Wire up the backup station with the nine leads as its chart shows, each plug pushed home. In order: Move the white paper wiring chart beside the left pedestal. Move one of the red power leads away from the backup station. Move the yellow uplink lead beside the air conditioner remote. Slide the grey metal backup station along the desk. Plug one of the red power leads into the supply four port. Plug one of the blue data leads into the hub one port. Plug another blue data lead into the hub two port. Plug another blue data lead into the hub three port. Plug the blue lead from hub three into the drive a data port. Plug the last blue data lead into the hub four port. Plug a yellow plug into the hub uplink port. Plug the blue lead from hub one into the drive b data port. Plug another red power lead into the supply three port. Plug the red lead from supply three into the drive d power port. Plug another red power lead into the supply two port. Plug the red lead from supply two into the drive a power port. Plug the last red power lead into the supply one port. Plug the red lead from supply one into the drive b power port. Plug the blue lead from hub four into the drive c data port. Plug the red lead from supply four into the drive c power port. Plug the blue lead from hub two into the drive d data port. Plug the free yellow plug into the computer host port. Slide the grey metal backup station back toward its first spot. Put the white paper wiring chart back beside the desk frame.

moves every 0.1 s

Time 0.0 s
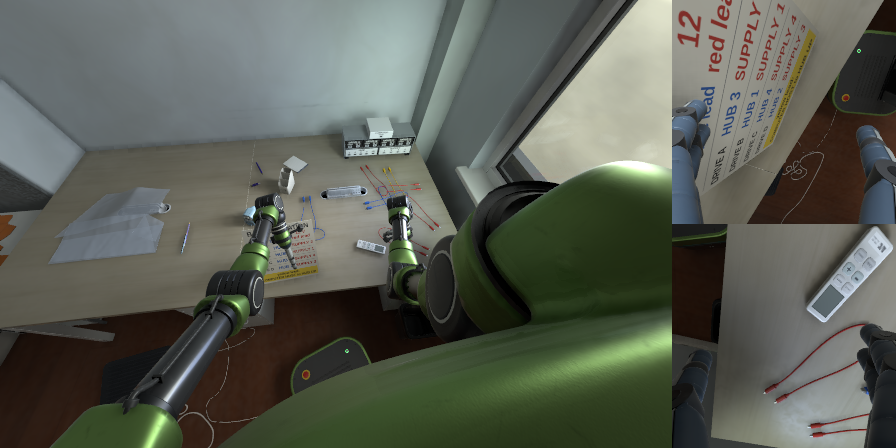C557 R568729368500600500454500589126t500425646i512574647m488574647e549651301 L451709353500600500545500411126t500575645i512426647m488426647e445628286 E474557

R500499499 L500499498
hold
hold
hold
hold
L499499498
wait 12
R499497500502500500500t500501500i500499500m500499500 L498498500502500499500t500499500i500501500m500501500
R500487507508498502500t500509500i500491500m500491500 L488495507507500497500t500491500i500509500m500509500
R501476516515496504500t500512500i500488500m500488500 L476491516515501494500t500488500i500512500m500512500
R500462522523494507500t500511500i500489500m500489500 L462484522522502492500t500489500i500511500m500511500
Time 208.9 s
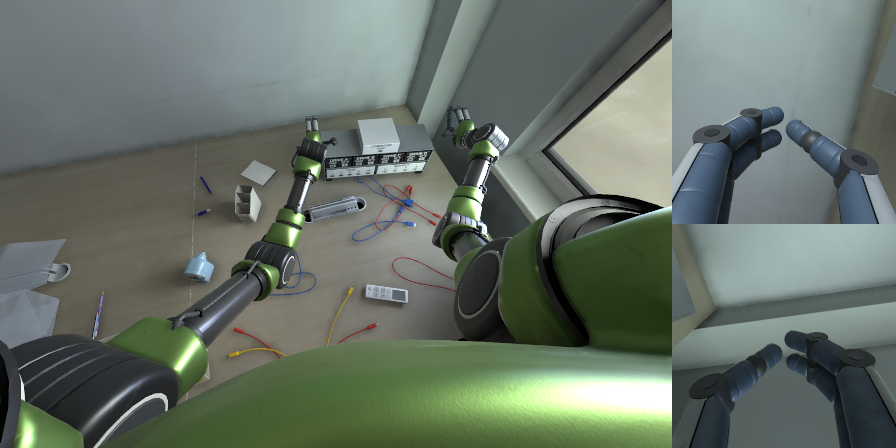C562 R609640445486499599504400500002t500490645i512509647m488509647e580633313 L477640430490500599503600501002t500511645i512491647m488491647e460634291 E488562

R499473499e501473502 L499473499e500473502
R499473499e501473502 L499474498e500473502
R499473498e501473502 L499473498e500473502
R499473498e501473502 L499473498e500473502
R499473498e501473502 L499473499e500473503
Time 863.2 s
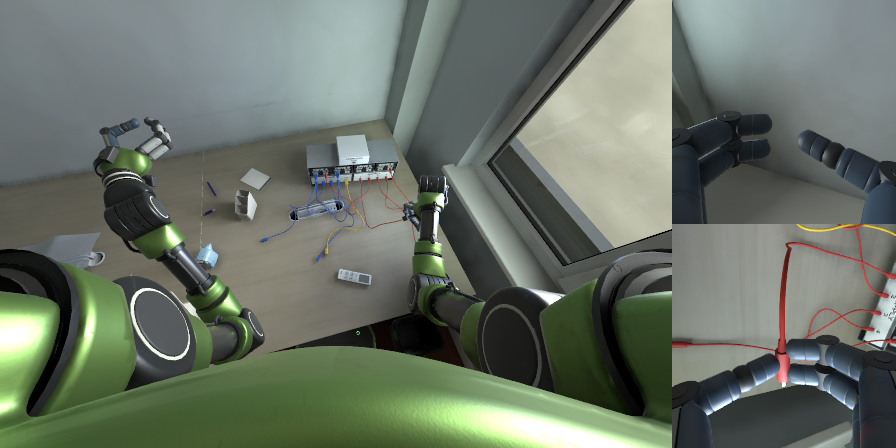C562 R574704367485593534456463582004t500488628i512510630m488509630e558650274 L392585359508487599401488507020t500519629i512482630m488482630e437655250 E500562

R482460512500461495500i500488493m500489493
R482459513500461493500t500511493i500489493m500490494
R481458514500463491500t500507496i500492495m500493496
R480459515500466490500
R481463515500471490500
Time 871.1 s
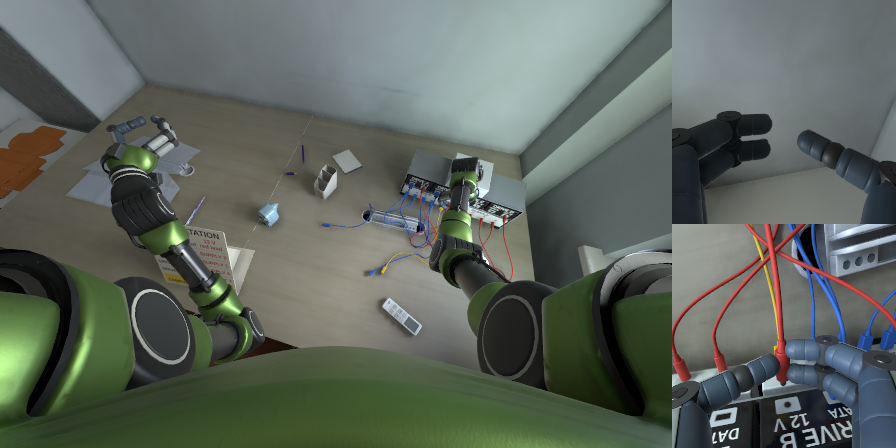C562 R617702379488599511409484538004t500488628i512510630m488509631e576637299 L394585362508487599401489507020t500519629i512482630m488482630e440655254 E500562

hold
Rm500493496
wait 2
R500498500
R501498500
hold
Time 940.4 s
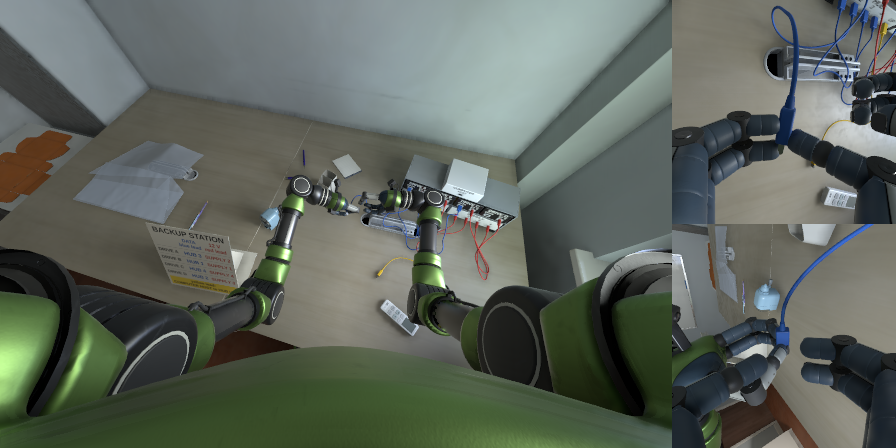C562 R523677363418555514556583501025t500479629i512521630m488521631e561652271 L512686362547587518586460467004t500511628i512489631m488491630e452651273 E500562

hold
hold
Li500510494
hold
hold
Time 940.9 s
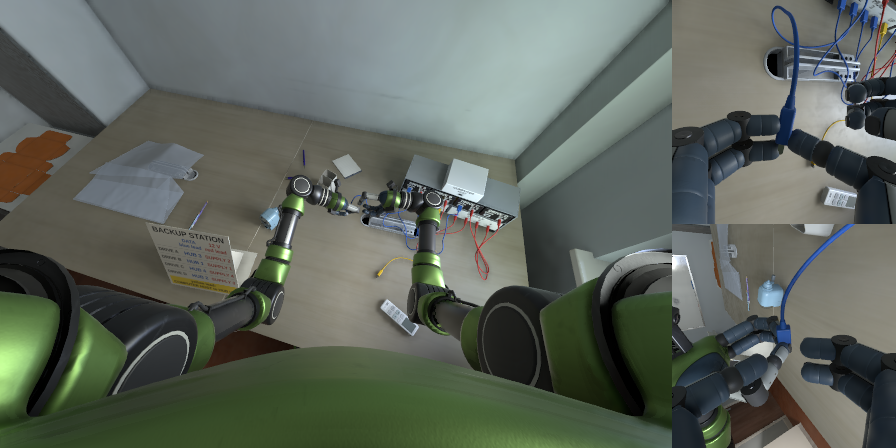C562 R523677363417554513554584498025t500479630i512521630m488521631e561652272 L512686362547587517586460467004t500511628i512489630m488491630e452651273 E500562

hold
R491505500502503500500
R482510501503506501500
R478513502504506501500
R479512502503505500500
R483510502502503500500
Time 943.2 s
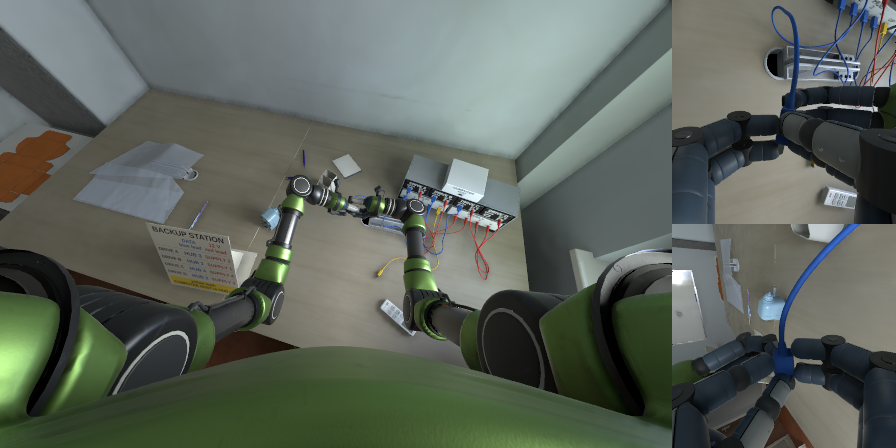C562 R511684365417552521553585498013t500485630i512514630m488515631e558653269 L512686362547587517586460467004t500511629i512489630m488491630e452651273 E500562

Rt500507496i500496498
hold
Rm500495498
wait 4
R501499499
hold
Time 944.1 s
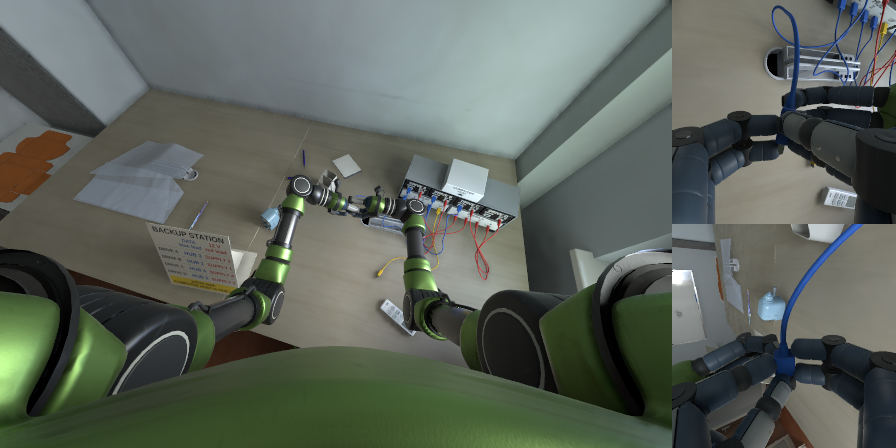C562 R511684365417552521553585498011t500486629i512514630m488514631e558653269 L512686362547587517586460467004t500511629i512489630m488491630e452651273 E500562

hold
hold
Rt500508496i500494497m500492496 Lt500496498i500505497m500504498
Rt500510494i500492496m500491495 Lt500500499i500501500m500501500
Lt500501500i500499500m500499500
Lt500502500i500497500m500497500
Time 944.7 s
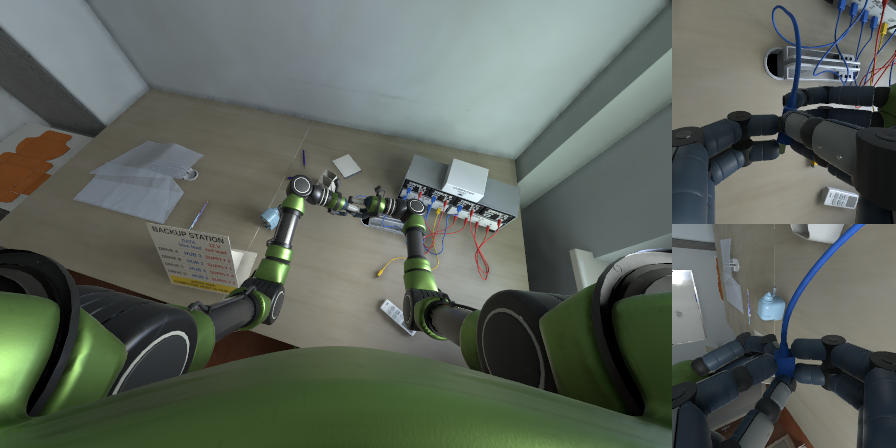C562 R511685365417552521553585498010t500487628i512514630m488514630e558653269 L512686362547587517586460467006t500513629i512489631m488490630e452651273 E500562

Rt500509495 Lt500503500i500496500m500496500
Lt500505500i500494500m500492500
Lt500506500m500494500
Lt500504500
Lt500501500
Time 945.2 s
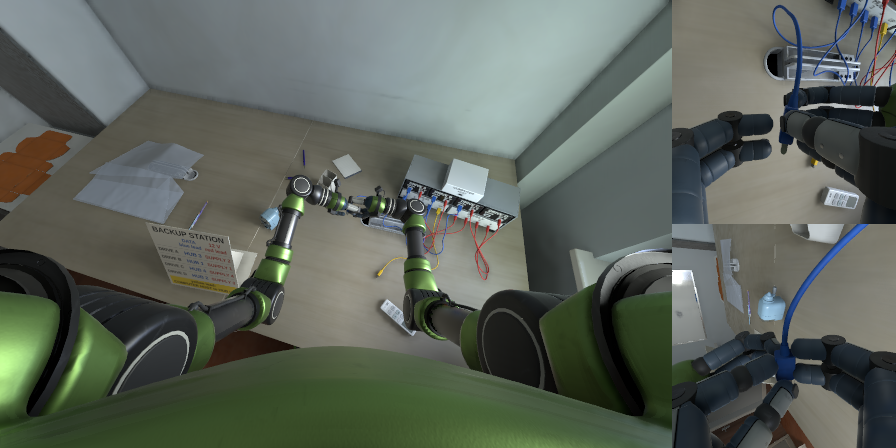C562 R512684365417552521553585498010t500487628i512514630m488514630e558653269 L512686362547587518586460467020t500520629i512482631m488483630e452651273 E500562

hold
L497494498
L492485496
L486477494502501501500
L480472492503502503500
L475474490507504508500
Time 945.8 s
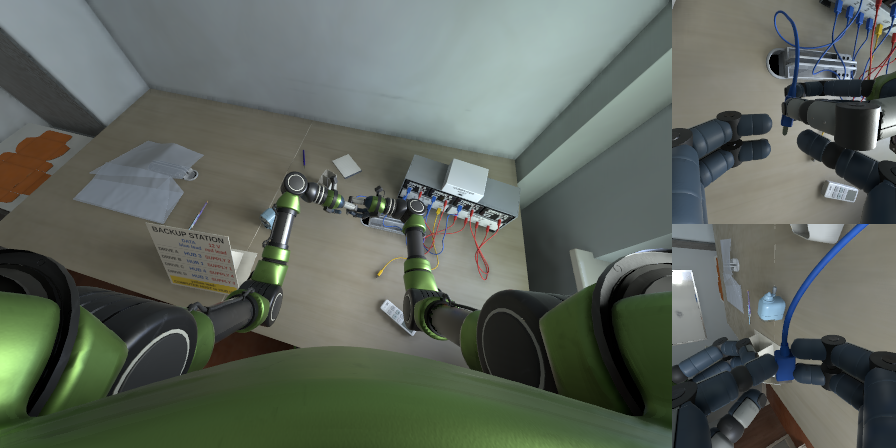C562 R511684365417552521553585498010t500487628i512514630m488514630e558653269 L508679360546587519586462465020t500519629i512482631m488483630e451652272 E500562

L469480489513507514500
R500498499503499497500t500508496i500491495 L463487489519511520500
R501495499509497491500 L457491490523513525500
R503492499516494485500 L452491491525515528500
R505489500521492480500 L447488492527515530500
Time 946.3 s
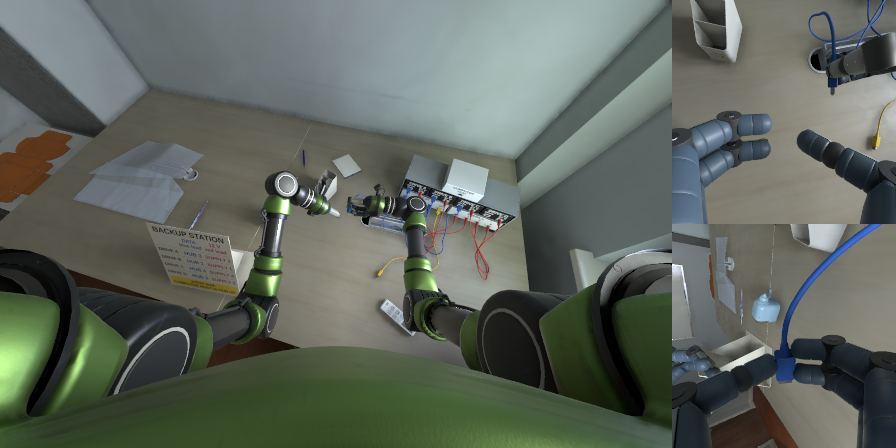C562 R512683365422557524560579508010t500487628i512514630m488514630e558653268 L490673356523589539584502446020t500519629i512482631m488482630e449654264 E500562

R509487500524491476500 L443483493527515531500
R514485501526491473500 L440478494527514531500
R519482502528491472500 L439472495526515531500
R523480503528491471500 L439468496526515531500
R528477503528492471500 L440465498526516531500
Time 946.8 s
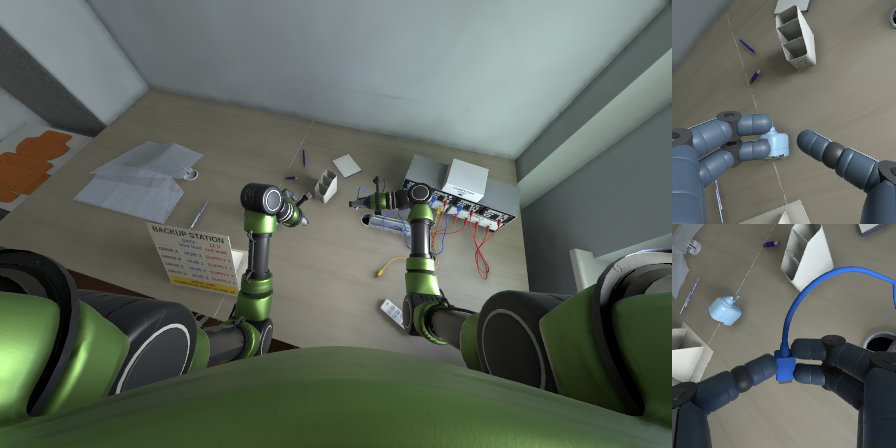C562 R520677367444571542581538543010t500487628i512514630m488514630e558654266 L463662355498570571555560443020t500519629i512482631m488482630e446655251 E500562

R532475503528493470500 L442464500526516532500
R536472501528493470500 L446462502525517532500
R540469499527494469500 L450461503524518533500
R544467497526494468500 L453460505523518534500
R547466493525495468500 L456460506522517535500
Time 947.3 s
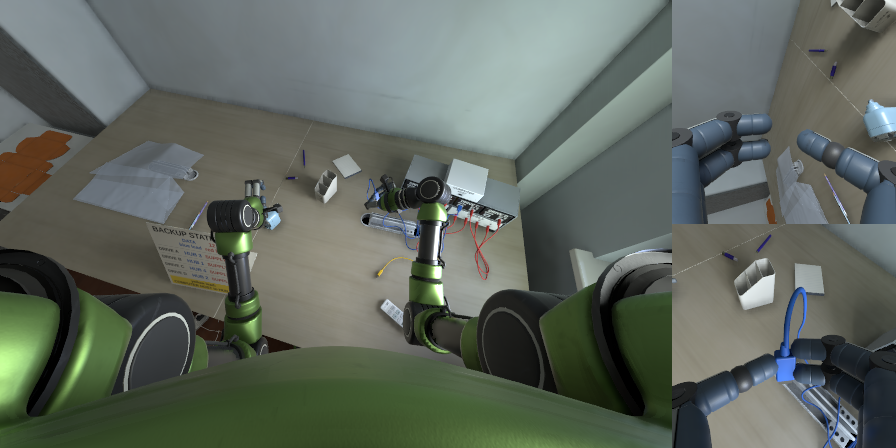C562 R537664369472567569579476556010t500487628i512514630m488514630e558655260 L439644357495536593503593465020t500519629i512482631m488482630e446655239 E500562

R550465490523495467500t500508497m500491495 L459459507520516536500
R552466486522495467500 L461459507519514538500
R554468483520494466500 L462459507518513539500
R556472480517493465500 L463459506517511540500
R557478478514491463500 L462457505515509540500
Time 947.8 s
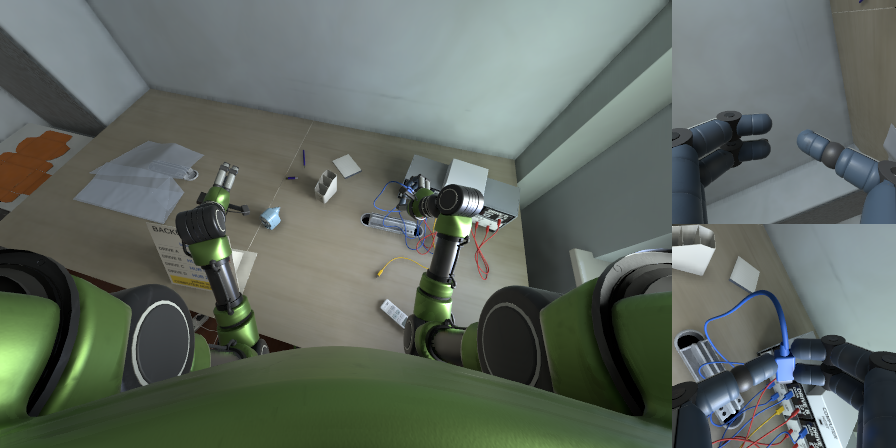C562 R561649363494548588547424545010t500487629i512514630m488514630e557655252 L421625360506508600445583497020t500519629i512482631m488482630e448655237 E500562

R558486478510490462500 L462456504514506541500
R558497479505488462500 L461454503514503541500
R558508482501487463500 L460451501514501542500
R557520485496486466500 L460450499513498541500
R556529489492485469500 L461449497512496539500
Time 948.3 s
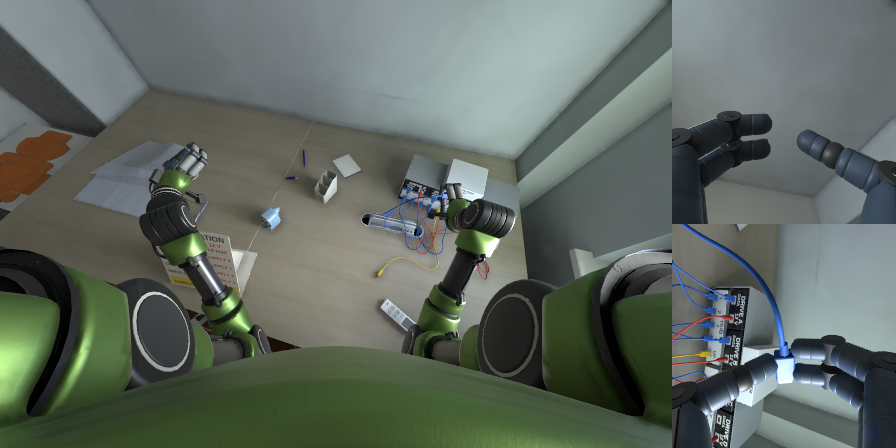C562 R585647356500541591495409541010t500487629i512514630m488514630e556656246 L406606362512495599408538513020t500519629i512482631m488482630e446656245 E500562

R554537493488485472500 L464452495510494534500
R552542496486484475500 L469456493509493529500
R551544499485484478500 L478467494507494521500
R550546500483485481500 L488481496504497512500
R550546502482485483500
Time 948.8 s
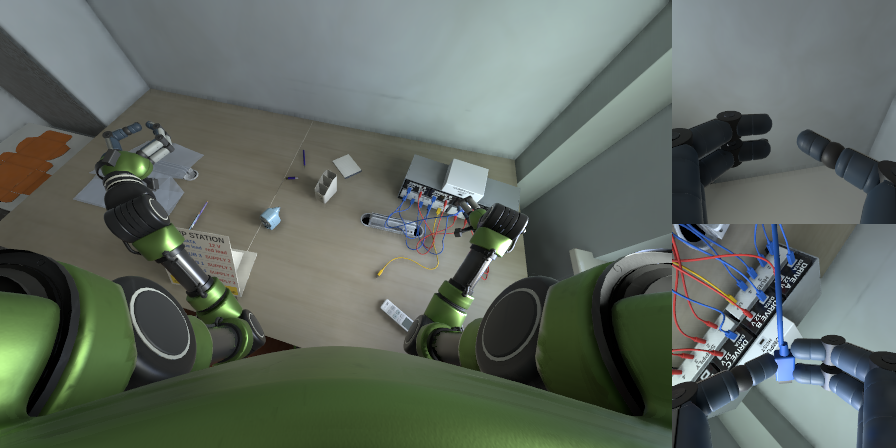C562 R611667354497560580446432549010t500487629i512514630m488514630e560655252 L391587360509487599401489507020t500519629i512482631m488482630e441655253 E500562

R550545504481484485500
R551544505480483486500
R553542507479483486500
R555538508478482486500
R556534510477481487500 L500499498
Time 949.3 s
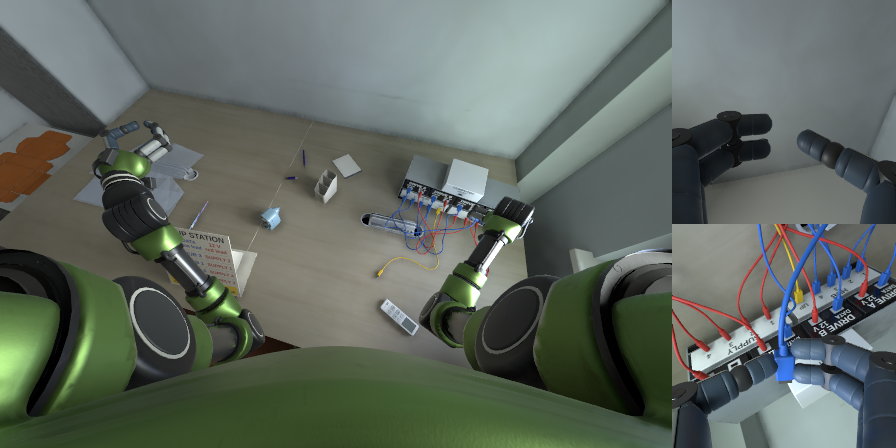C562 R635687356495582557420463547010t500487629i512514630m488514630e572652266 L391586360509487599401489507020t500519629i512482631m488482630e440655253 E500562

R554530511476481488500
R550526511477482489500
R539526510481485492500
R526530507487490494500
R513533503493494497500
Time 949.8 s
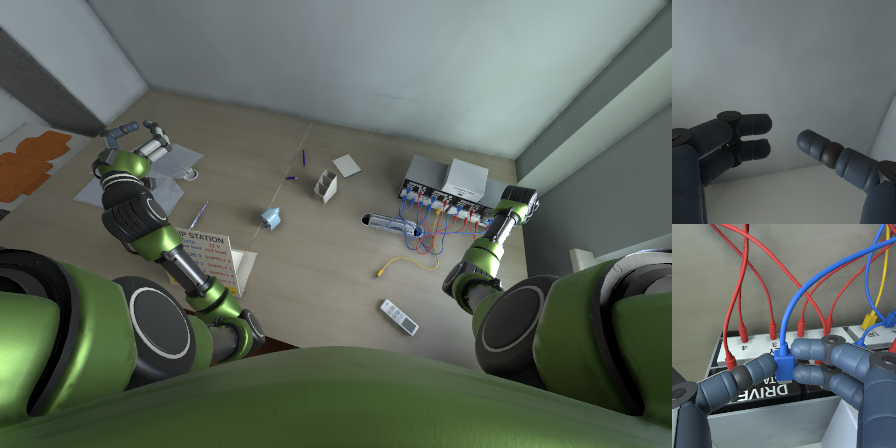C562 R655700360497596526406488532010t500487629i512514630m488514630e586643283 L391586359509487599401489507020t500519629i512482631m488482630e440655252 E500562

R504533501
R500525500500499499500i500490494
R499514499
hold
hold
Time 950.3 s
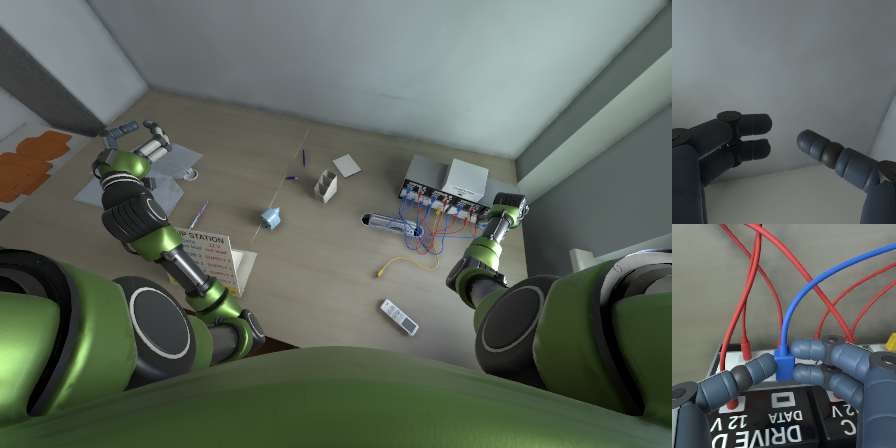C562 R656711360498597524405490530010t500487629i512514630m488514630e587641285 L391586359509487599401489507020t500519629i512482631m488482630e440655253 E500562

hold
R502499506499503499500t500510495i500489493m500490494
R504499512497506498500t500512494i500488492m500488494
R506499515497506498500t500512493m500488493
R505500512i500487491
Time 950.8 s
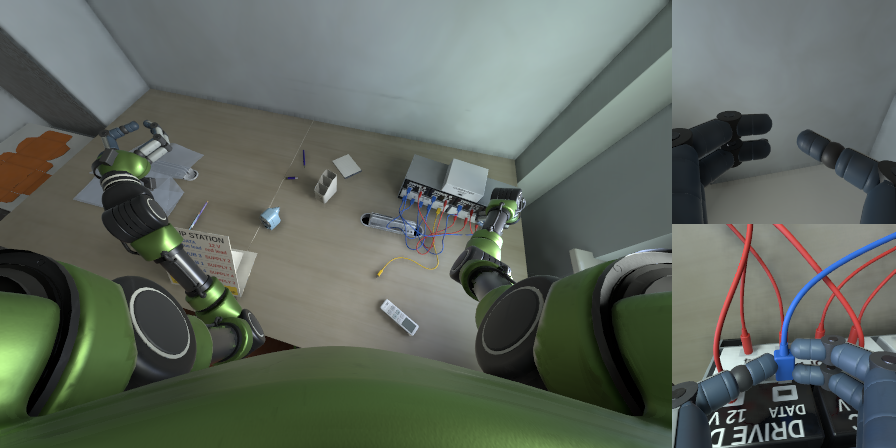C562 R658711364501598522407493535010t500487629i512514630m488513630e589638290 L391586359509487599401489507020t500519629i512482631m488482630e440655253 E500562

R504499509500501499500
R503498507
R503498505
R502499504
R501499503
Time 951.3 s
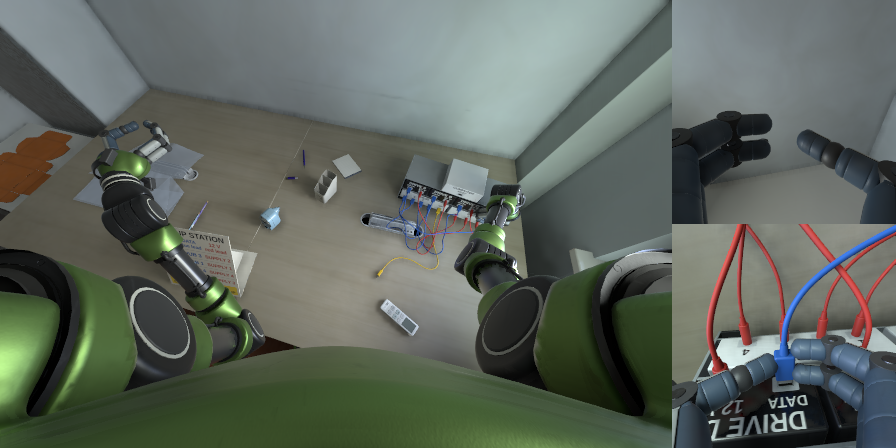C562 R659711367502598522407494536010t500487629i512514630m488513630e592635294 L391586359509487599401489507020t500519629i512482631m488482630e440655253 E500562

R501498502
R501498502
R501498502
hold
hold
hold
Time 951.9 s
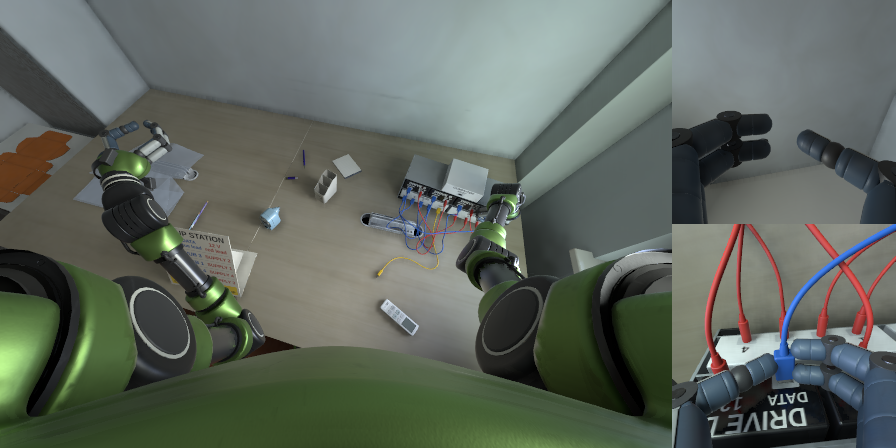C562 R660711368502598522407494536010t500487629i512514630m488513630e593633295 L391586359509487599401489507020t500519629i512482631m488482630e440655253 E500562

hold
R501499502
R501499503
R502498505
R503498506
R504498507
